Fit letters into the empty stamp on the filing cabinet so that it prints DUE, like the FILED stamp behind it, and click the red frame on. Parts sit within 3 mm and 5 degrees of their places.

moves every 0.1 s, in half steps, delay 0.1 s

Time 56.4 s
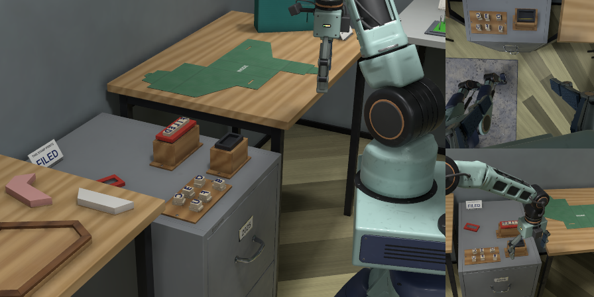C527 R560667666500600500517500599138e552558588

hold
B503498500
B509491500
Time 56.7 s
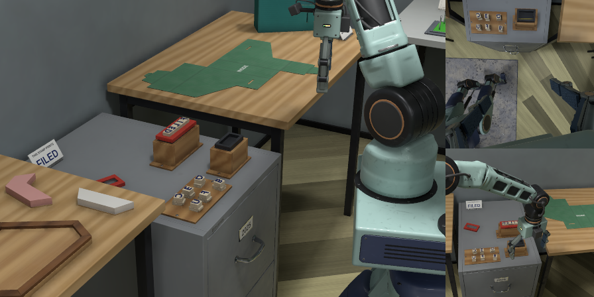C527 R560667666500600500517500599138e552558588

B517483500
B525476500
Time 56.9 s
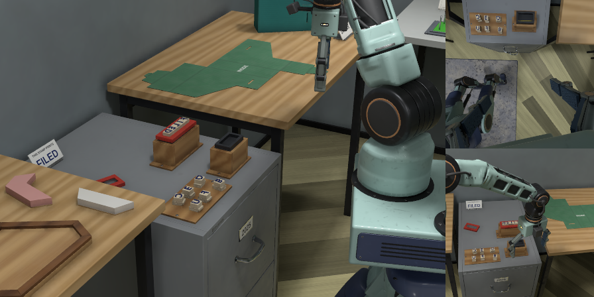C527 R558667668499600500517500599138e551557590

B530472500
B532470500
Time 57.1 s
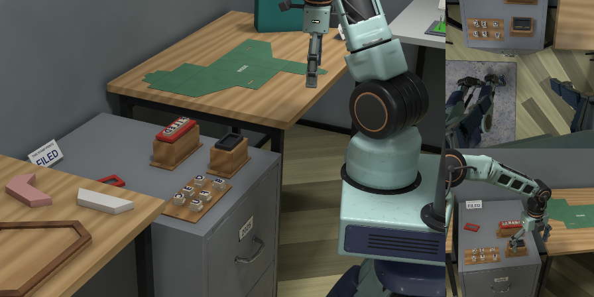C527 R553667675499600500517500599138e546557595

B531471500
B527474500
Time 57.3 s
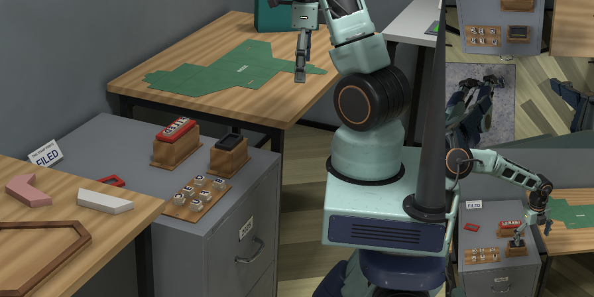C527 R547667683500600500517500599138e540557603

B521480500
B513487500
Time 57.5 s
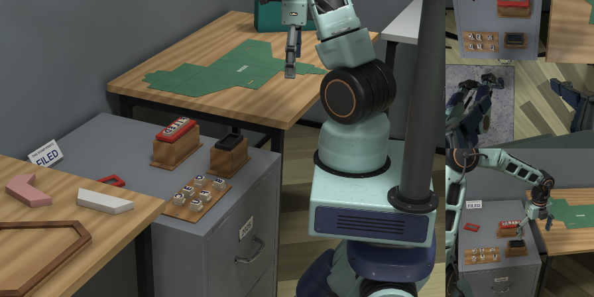C527 R542667690500600500517500599138e535558610

hold
hold
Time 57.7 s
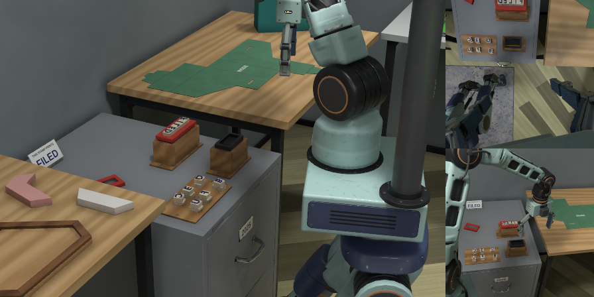C527 R540667693500600500517500599138e532558614

hold
hold
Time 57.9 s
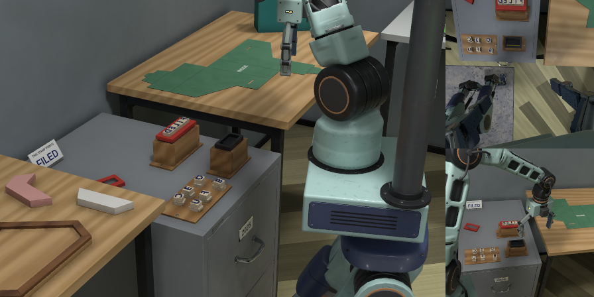C527 R541667692500600500517500599138e532558614

hold
hold
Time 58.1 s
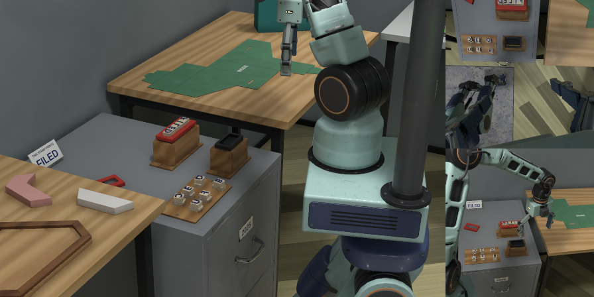C527 R541667692500600500517500599138e533558614

R485516494500502500460
R466536487500504500460
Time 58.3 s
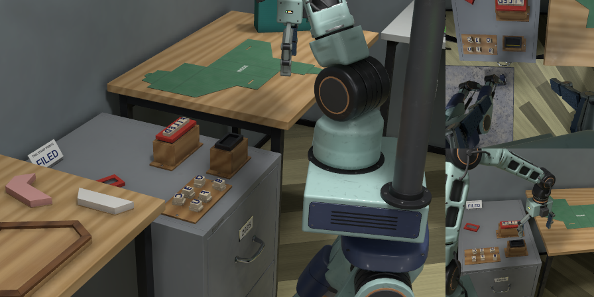C527 R541667692500600500517500599138e533558614

R442560476500506500460
R423578471500510500460
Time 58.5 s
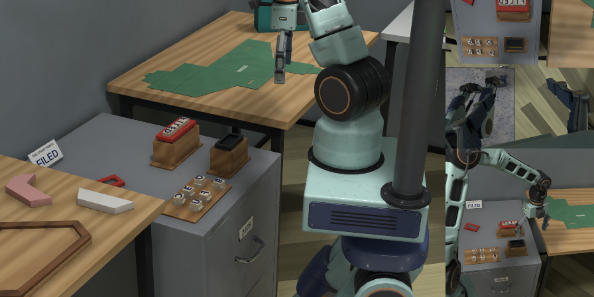C527 R536673690500600500519500598120e531558614

R414588468500512500460
R412592467500510500460
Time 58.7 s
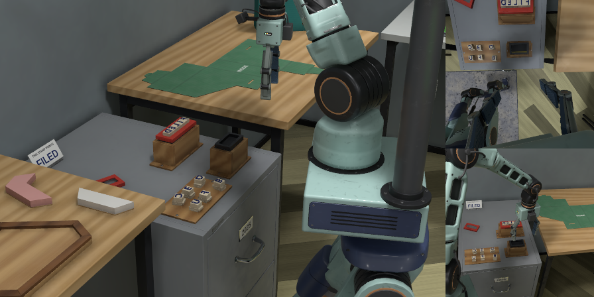C527 R524685686500600500524500597085e523562615

R412592465500510500460
R412590467500512500465e436546504
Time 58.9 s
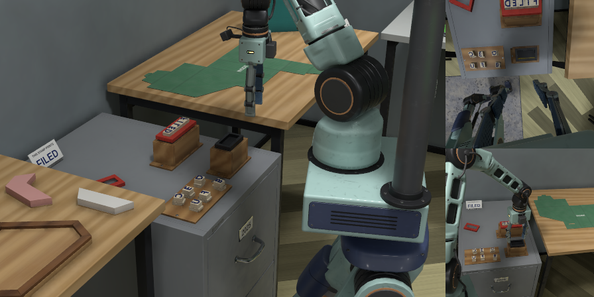C527 R517692683500600500527500596063e520564616

R412590467502512500500e436550502
R412590465502510502500e439554501
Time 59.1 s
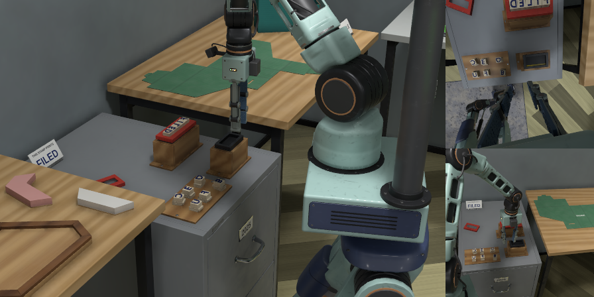C527 R507702679501600499532500595035e513570617

R414588467500510502500
R419582470500510502500
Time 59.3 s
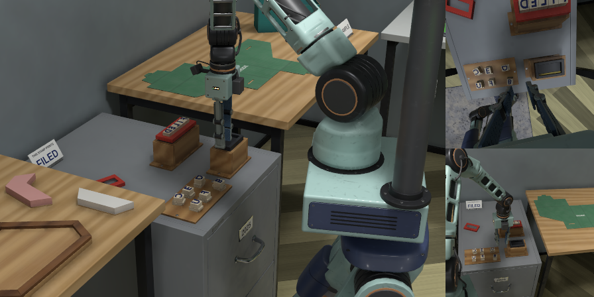C527 R495715675501600500536500593035e502579617

R436566475500508502500
R457542484
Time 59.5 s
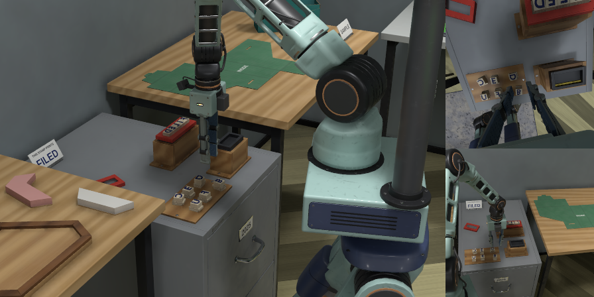C527 R489721672500600500539500592035e500583617

R479520493500502502500
hold
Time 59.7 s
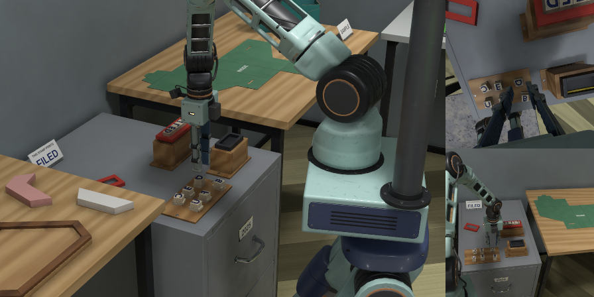C527 R485726671500600500540500592035e496587617

hold
hold
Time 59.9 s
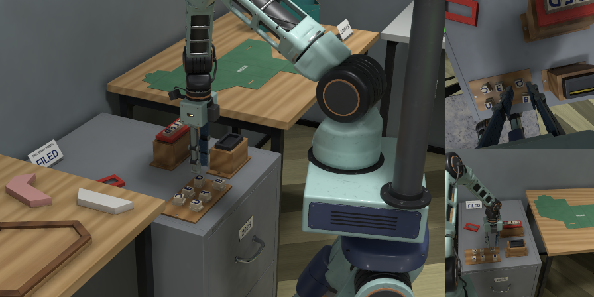C527 R485725671500600500540500592035e496587617

R502520500500502500500
R504540499
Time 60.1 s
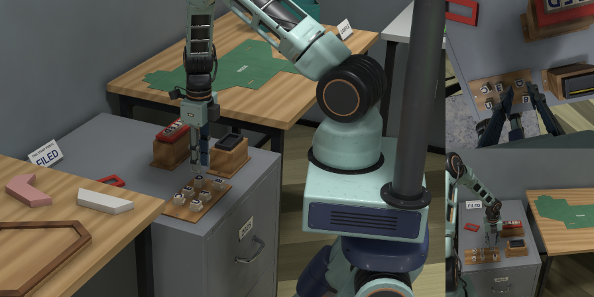C527 R485726671500600500540500591035e496587617

R502540500
R500530502502500500482
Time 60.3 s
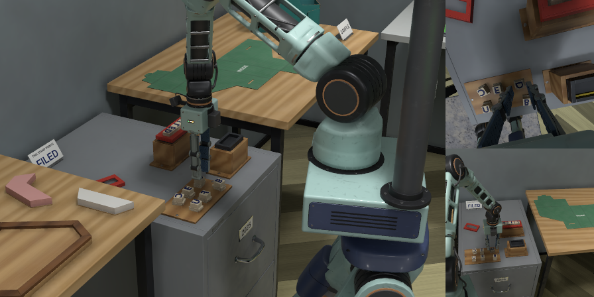C527 R485732671500600500541500591035e495591619

R500518500
R500510498
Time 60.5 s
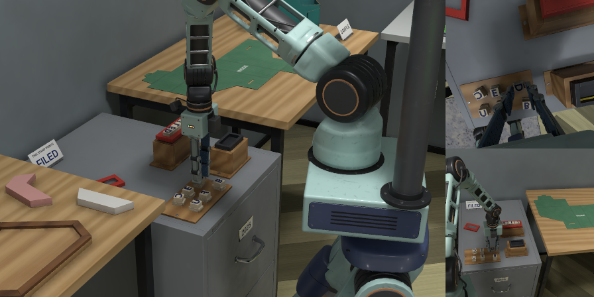C527 R485734671500600500541500591027e495592620

hold
hold
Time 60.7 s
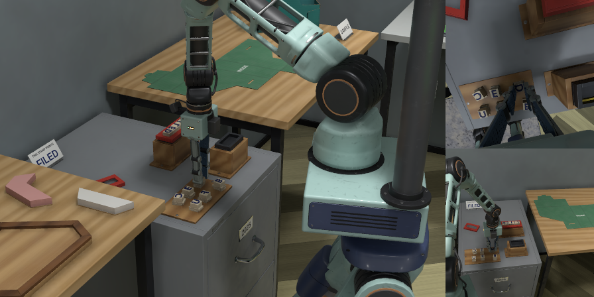C527 R485734671500600500541500591021e495593620

R502488502500502500495
R505470505500508500500
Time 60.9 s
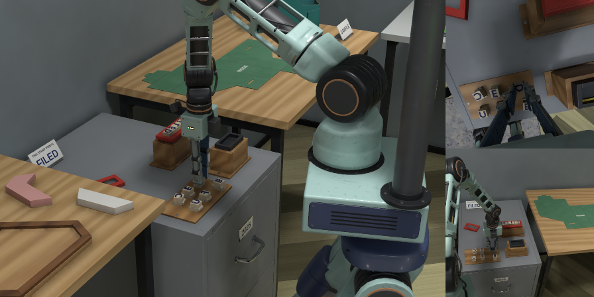C527 R485734671500600500541500591021e495593620

R513442520500528500500
R524426537500554500500e503474479
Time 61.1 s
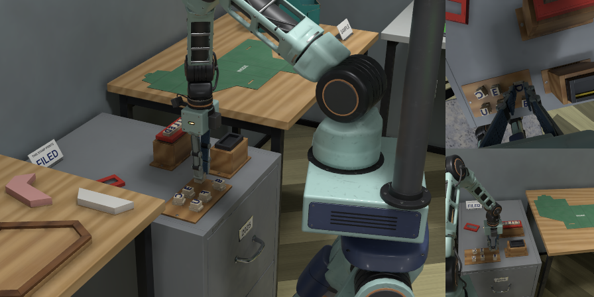C527 R486730672500600501546500589021e495591619

R535418557500580500500
R541422571500596500500
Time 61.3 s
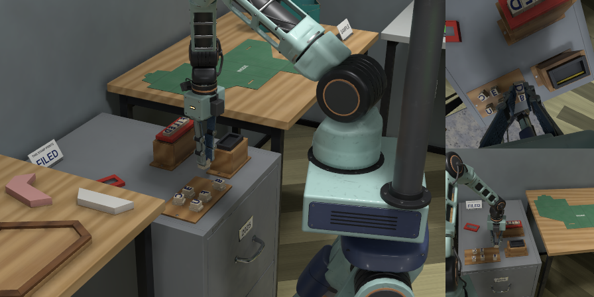C527 R489721677500600501566500575021e496587617

R548436576500604500500
R548460576500604500500
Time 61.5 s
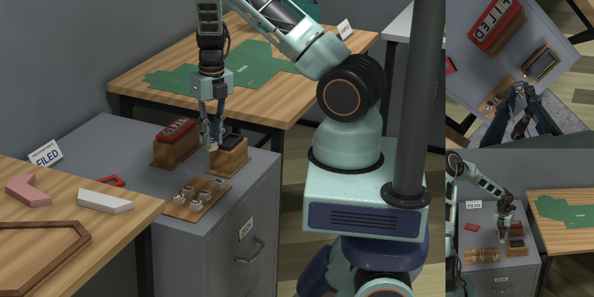C527 R494712685500600501590500544021e497586617

R546486574500604500500e495544535
R543506570500598500500e494556541
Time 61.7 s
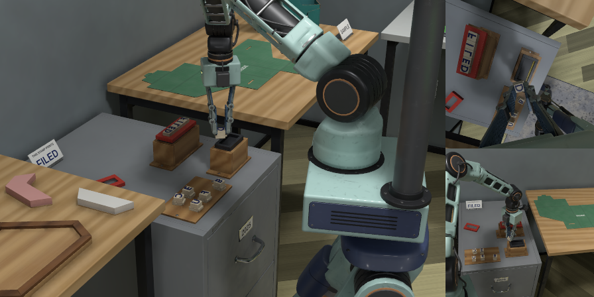C527 R500709695500600500600500496021e497591622

R535514555502576500500
R524514537502552500500
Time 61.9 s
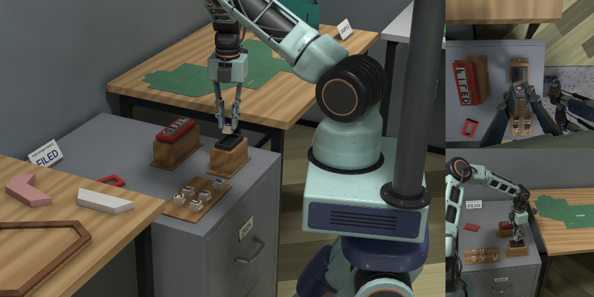C527 R504710700501600499596499471021e496595624

R511508517502528500500
R503502506
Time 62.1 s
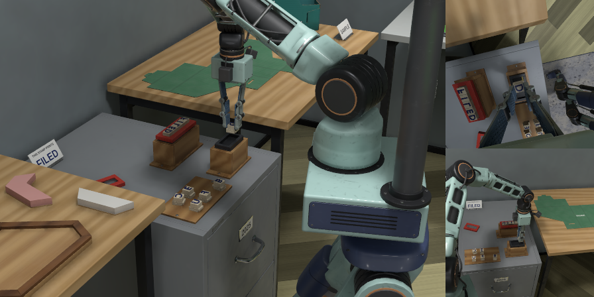C527 R506711704500600500589499455021e497599628

hold
hold
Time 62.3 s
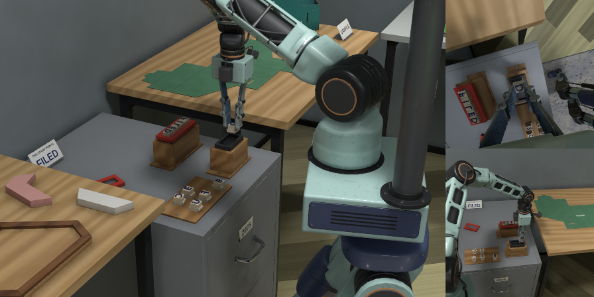C527 R506711704501600500589500455021e497599628

hold
R498512498
R498524498500498498500
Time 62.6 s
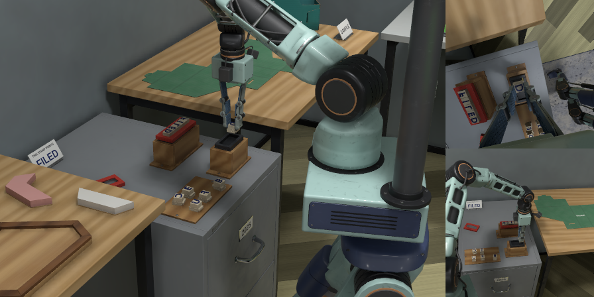C527 R506712704501600500589500455021e497599628

R498522498
R498514500
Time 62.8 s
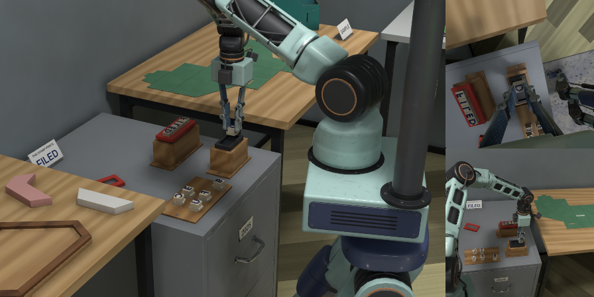C527 R506714704501600500590499456021e496600628

R499506504
R501504508
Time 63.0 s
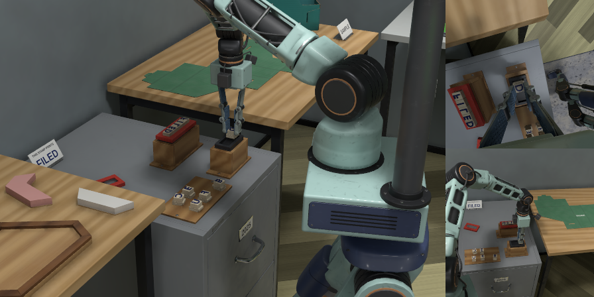C527 R506716704502600500590499456021e496601629

R501504506
R500508502
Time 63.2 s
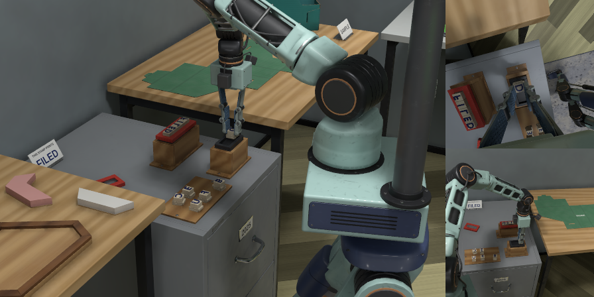C527 R506716704501600500590499456021e496602629

R500510500
R500512498
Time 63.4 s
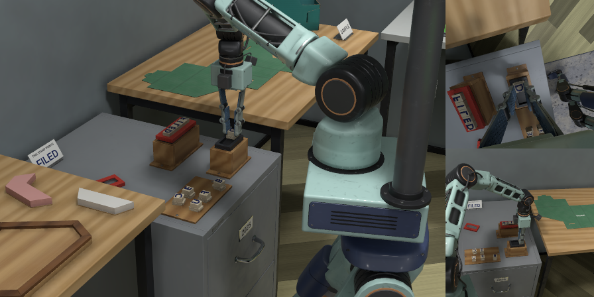C527 R506717705501600500590499456021e496602629

hold
hold
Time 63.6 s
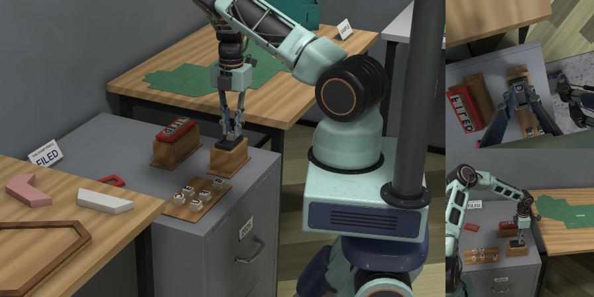C527 R506718705501600500590499456021e496603630

R500506498498500500514
hold
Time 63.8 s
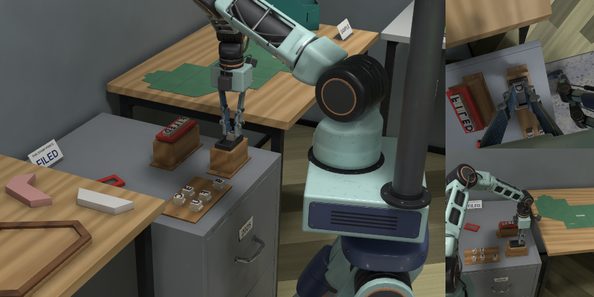C527 R506718705501600500590499456021e496603630

hold
hold
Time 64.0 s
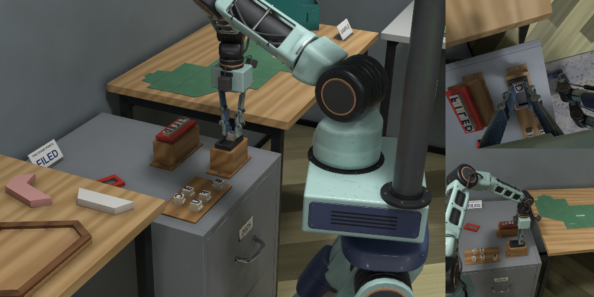C527 R506719704501600499590499456034e496603630

hold
hold
